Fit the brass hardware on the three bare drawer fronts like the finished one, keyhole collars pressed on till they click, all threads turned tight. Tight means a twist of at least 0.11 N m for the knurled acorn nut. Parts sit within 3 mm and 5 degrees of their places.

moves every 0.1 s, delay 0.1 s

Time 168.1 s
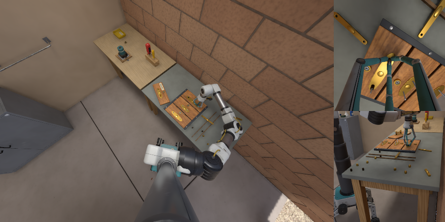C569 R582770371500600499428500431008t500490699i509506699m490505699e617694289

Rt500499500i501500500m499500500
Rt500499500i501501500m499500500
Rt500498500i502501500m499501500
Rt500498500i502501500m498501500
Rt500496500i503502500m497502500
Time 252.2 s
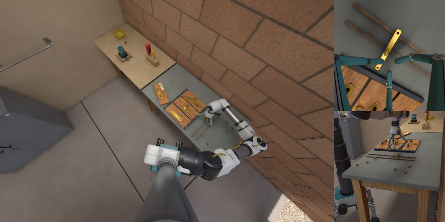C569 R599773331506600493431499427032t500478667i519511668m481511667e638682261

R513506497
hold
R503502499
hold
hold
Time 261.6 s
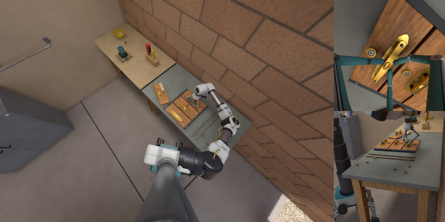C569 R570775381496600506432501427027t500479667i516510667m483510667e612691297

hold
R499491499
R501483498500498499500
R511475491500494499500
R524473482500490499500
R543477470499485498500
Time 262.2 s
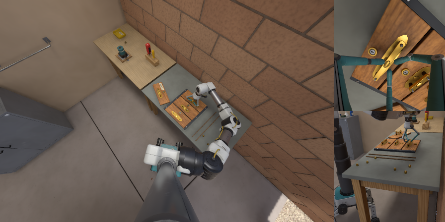C569 R571770380496600506434502425027t500479667i517510667m483510667e615689295

R557482460499481498500
R566489453499478498500
R570495450499477498500
R572499449499477498500
R572501449499477498500
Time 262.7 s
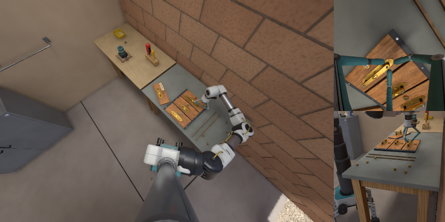C569 R594765365497600504455503410027t500479667i517510667m483510667e631683278

R572503449499477498500
R572506449498477499500
R572507450499477499500
R572509450498477499500
R572510450499476498500
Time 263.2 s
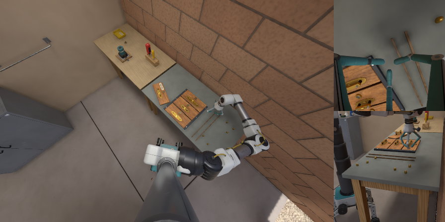C569 R621768347498600502484502401027t500479667i517510667m483510667e641676257

R570512450499477498500
R564513454499479498500
R556513460499481499500
R544512468499485499500
R534510476499488499500
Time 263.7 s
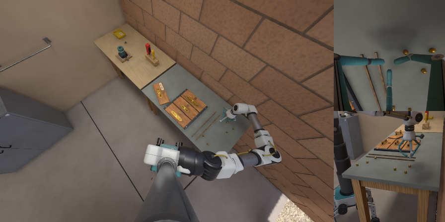C569 R646773330499600501512501401027t500479667i517510667m483510667e644671244

R522508484500492499500
R512506490500495499500
R506504494
hold
hold
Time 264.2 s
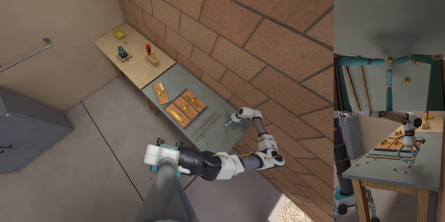C569 R654776325500600500521500402027t500479667i517510667m483510667e644670242

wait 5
R498498500
hold
hold
R498502500500499500500
R498507500
R498512500
R499514500
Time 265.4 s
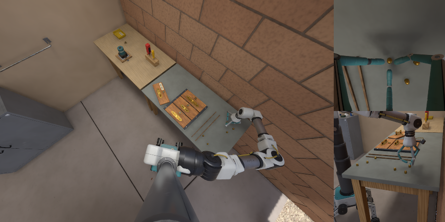C569 R654777325500600500522500403027t500479667i517510667m483510667e644671242

R499513500
R499511500
R498507499
R498504499
hold
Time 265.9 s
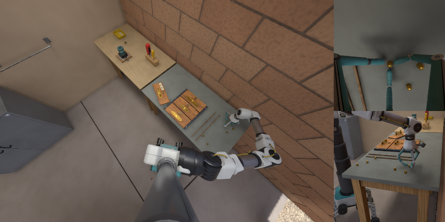C569 R654782325500600500522500403027t500479667i517510667m483510667e643673244

R499500500
hold
hold
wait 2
Rt500505500i496497500m504497500
hold
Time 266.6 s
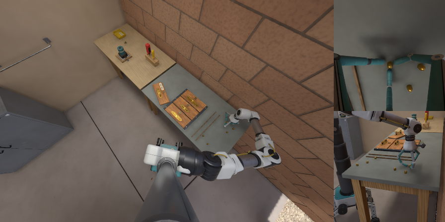C569 R654783325500600500522500403027t500480667i517510667m483510667e643674244

Rt500505500i496497500m504498500
Rt500505500i496498500m504498500
Rt500505500i496498500m504498500
Rt500505500i499500500m501500500
Rt500501499i498499499m502499499
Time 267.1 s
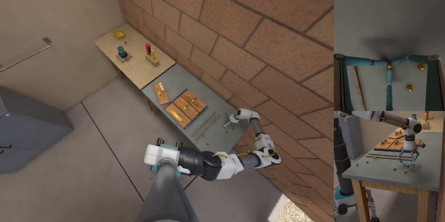C569 R654783325500600500522500403013t500488668i512506668m488507668e643674244

Rt500503497i495497496m505497496
Rt500504496i492495495m508495495
Rt500505497
hold
hold
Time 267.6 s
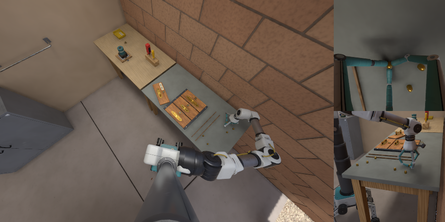C569 R654783325500600500522500403011t500489666i511506667m489506667e643674244

R494494502500494500500
R488489507500488500500m508496496
R476485516500478500500
R465483524500469500500
R451483534500458500500e495505527
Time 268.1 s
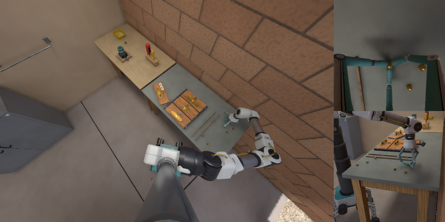C569 R650780328500600500535500406011t500489666i511506667m489506667e643674246

R442482542500450500500
R434482547500443500500
R431483550500441500500
R429484551500439500500
R429485551500439500500
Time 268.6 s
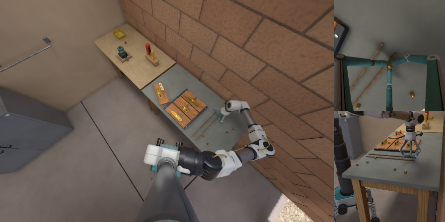C569 R628775344500600500586500449011t500489666i511506667m489506667e639677261

R429486551500439500500
R429487551500439500500
R429488551500439500500t500504498i492497496
R428488552501439500500
R428489551501439500500
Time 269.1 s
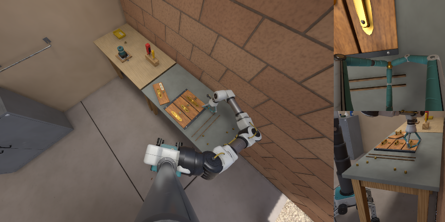C569 R605771361500600499598500519011t500489666i511506667m489506667e631681278

R428490551501439500500
R429491551501439500500
R430492551500439500500
R435494547501444500500
R442496541501451500500
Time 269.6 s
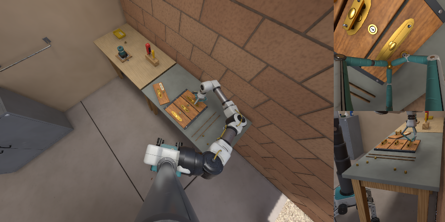C569 R576767383500600499548501588011t500489666i511506667m488506667e609681305

R454498532501460500500
R465500524501469500500
R476501516501479500500
R485502509501486500500
R491501504
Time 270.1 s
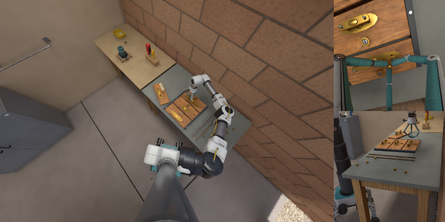C569 R561767394500600500504500600011t500489666i511506667m489506667e597680313

hold
hold
hold
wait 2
Ri492497496m509497496
hold
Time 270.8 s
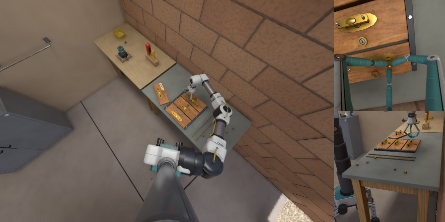C569 R560768395500600500499500600011t500489666i511506667m489506667e596680314

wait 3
R500499499
hold
hold
R499499498499500500500
R499499497
R499501496499500499500
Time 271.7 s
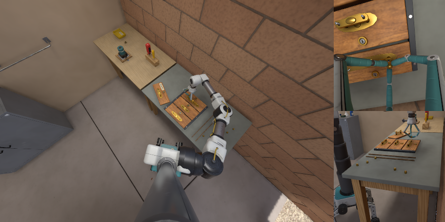C569 R560768395500600500499500600011t500489666i511506667m489507667e596680314

R499503497t500503499
R499505497
R498506498
R499506499
R499505499
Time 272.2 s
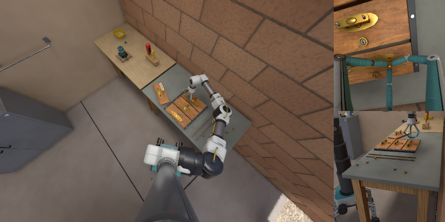C569 R560770394500600499499501600012t500489666i511506667m489507667e595681314

hold
hold
hold
R500501499500525500500t500507497i488496494m512495493
R500501499500549500500t500508496i486495493m514494492
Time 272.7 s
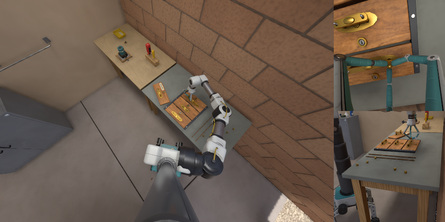C569 R560771394500600499499501600012t500489667i511506667m489507667e595681314

R500501499500570500500t500508495i486495492
R500500499500579499500
R500500499500583499500
R500500499500584499500t500507496
R500501499500584499500
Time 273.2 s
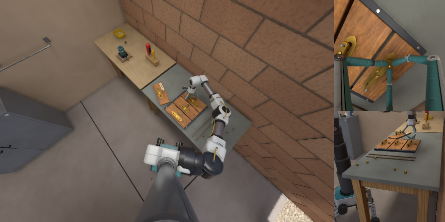C569 R560771394500600499577500563011t500490666i511507666m489507667e595682314

R500501499500584500500
R501501499500584500500
R501500498500585499500e498510496
R501500498500585499500
R500500498500585499500
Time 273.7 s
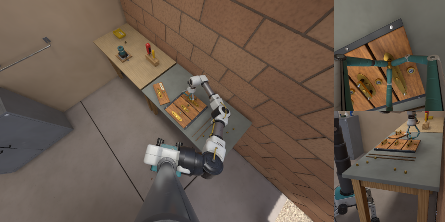C569 R560771394500600499592500461011t500489666i511506666m489506666e594685313

R500501498501584499500
R500500498501584499500
R500500498501584499500
R500500498500584500500
R499500498500584500500
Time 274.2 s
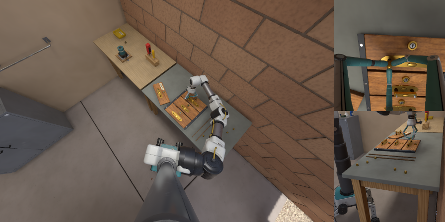C569 R560771394501600500518499402011t500489666i510506666m489506666e594687312

R499501498500584500500
R499500498500584499500
R499500498500584499500
R499500498500584499500
R498501499500584499500e493512497
